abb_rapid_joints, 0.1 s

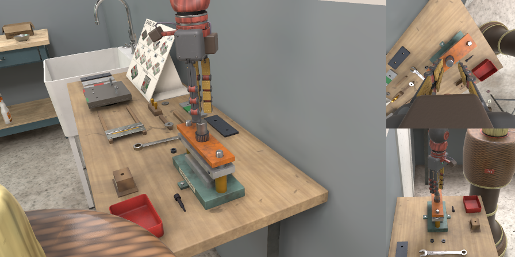R joints 25 22 34 86 0 37 89, 561 -251 194, 1 0 -100, -91 42 -1, 42. Torso joints 395. Camera -87 -155 483, 88 -11 -46, -16 -98 -8
MoveAbsJ [25.4,21.7,34.3,85.9,0.2,37.4,89.2], vmax, fine, tool0;
g_MoveTo 42.3;
Set_torso [394.7];

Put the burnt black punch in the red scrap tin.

MoveAbsJ [24.4,18.3,35.1,89.1,0.6,37.0,61.7], vmax, fine, tool0;
